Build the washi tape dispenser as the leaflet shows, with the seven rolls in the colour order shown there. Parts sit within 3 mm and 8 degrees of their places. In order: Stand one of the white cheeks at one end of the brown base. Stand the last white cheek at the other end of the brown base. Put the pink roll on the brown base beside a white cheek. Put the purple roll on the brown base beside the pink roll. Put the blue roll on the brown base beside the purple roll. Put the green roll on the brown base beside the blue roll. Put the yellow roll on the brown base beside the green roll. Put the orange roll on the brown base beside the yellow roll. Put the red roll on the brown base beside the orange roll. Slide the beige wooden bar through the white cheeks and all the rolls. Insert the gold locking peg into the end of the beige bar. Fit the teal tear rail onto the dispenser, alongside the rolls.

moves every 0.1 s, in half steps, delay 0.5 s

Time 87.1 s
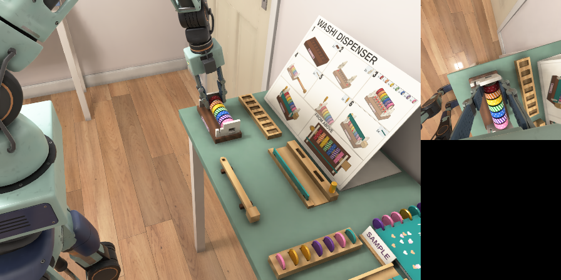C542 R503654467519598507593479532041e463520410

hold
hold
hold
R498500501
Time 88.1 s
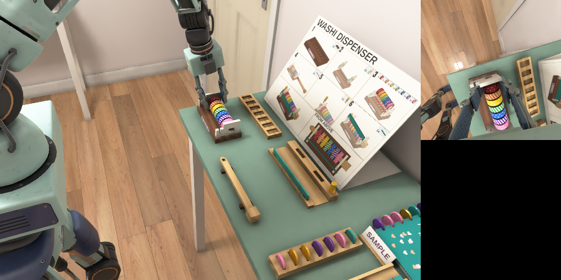C542 R503655467520598506593479531048e463520410

R519482412516498511500e546466399
R525494397515498513500
R525494397515496513500
R525496397515496513500
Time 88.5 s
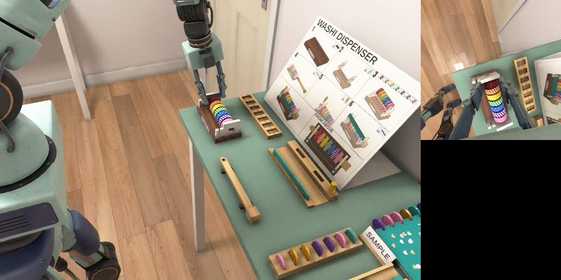C542 R502648466519598508593480531045e462515406

R525496397515498513500
R524496394517498513500
R524496394517498513500e532528345
R526498395515498513500e521538346
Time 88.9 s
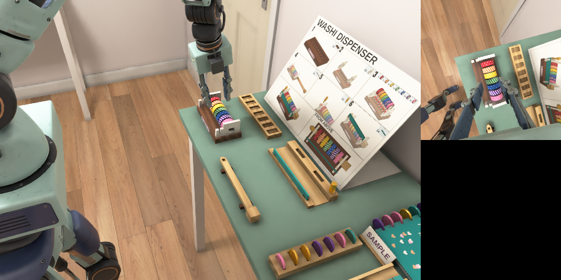C542 R506641446510597520594484530045e472505379

R527500398516498511500e511546353
R526508395516498511500e501556359
R526514395515498513500e494566367
R525520397515498513500
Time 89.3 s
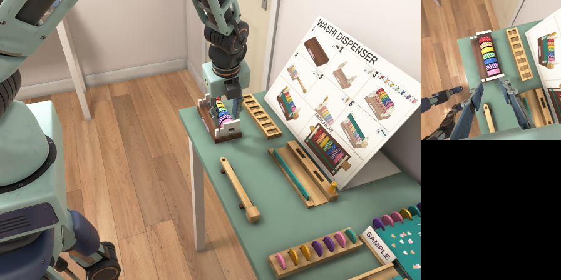C542 R510640426503595531594487531045e478506357

R525526399517498513500
R523528398518498511500
R524528401516498511500
R521526412512498510500e483568441
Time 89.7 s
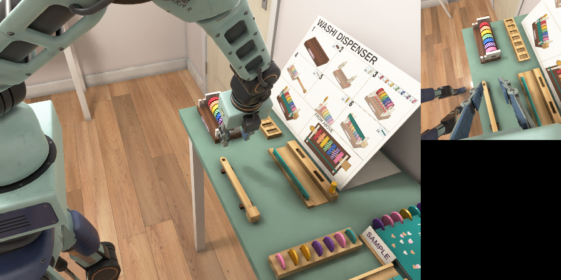C542 R515640403494591542595492531045e481516325

R518524424510498509500
R513518441509500507500
R509512461505500504500
R505506481501500502500
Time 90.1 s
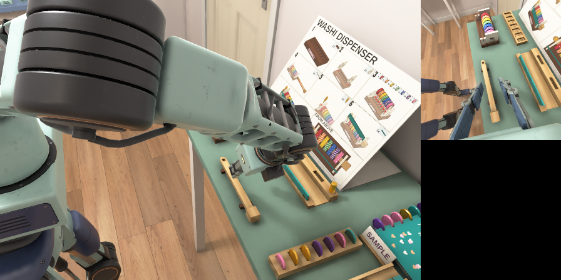C542 R520646381485583553595496532045e477532301

hold
hold
hold
R497516503
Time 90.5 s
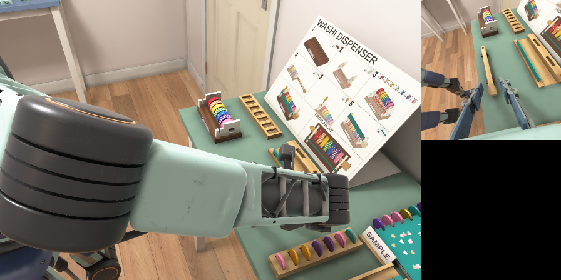C542 R524651363479576561594500533045e474546290

R495532505500498500500
R497538503
R500536500
R500530500e503524497
